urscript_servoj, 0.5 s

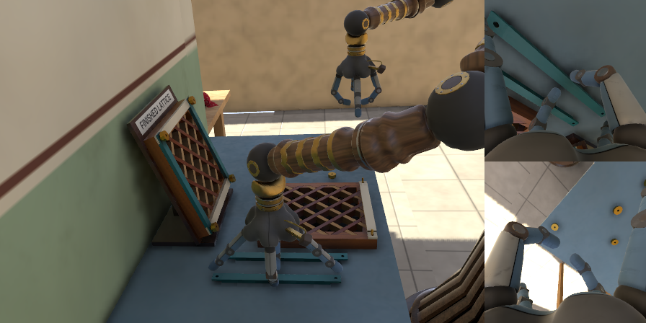R joints 97 70 -117 135 57 -87 45, 388 -397 169, 0 0 -100, 100 -3 0, 32, tips 0 -26 162, 146 0 158, 0 26 163, -146 0 158. L joints 60 67 -114 90 65 -68 -50, 630 358 25, 0 0 -100, 0 100 0, 33, tips 0 26 178, 143 0 161, 0 -27 179, -144 0 159. Torso joints 510. Base. Camera 527 1216 713, 16 -89 -42, -99 -14 -9
servoj([1.6926, 1.2239, -2.0366, 2.3599, 1.0005, -1.5155, 0.7939]) # right
rq_move(213) # right
set_thumb([0.000, -0.026, 0.162]) # right
set_index([0.146, 0.000, 0.158]) # right
set_middle([0.000, 0.026, 0.163]) # right
set_ring([-0.146, 0.000, 0.158]) # right
servoj([1.0435, 1.1778, -1.9935, 1.5769, 1.1430, -1.1810, -0.8652]) # left
rq_move(212) # left
set_thumb([0.000, 0.026, 0.178]) # left
set_index([0.143, 0.000, 0.161]) # left
set_middle([0.000, -0.027, 0.179]) # left
set_ring([-0.144, 0.000, 0.159]) # left
set_torso([0.510])
set_base([0.000, 0.000, 0.0000])

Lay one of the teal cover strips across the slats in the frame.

servoj([1.6923, 1.2244, -2.0352, 2.3608, 1.0018, -1.5163, 0.7943]) # right
rq_move(212) # right
set_index([0.145, 0.000, 0.158]) # right
servoj([1.0691, 1.2650, -1.9454, 1.6918, 1.2050, -1.2524, -0.8291]) # left
rq_move(213) # left
set_thumb([0.000, 0.025, 0.178]) # left
set_index([0.145, 0.000, 0.158]) # left
set_middle([0.000, -0.026, 0.179]) # left
set_ring([-0.146, 0.000, 0.157]) # left
set_base([0.000, 0.000, 0.0001])
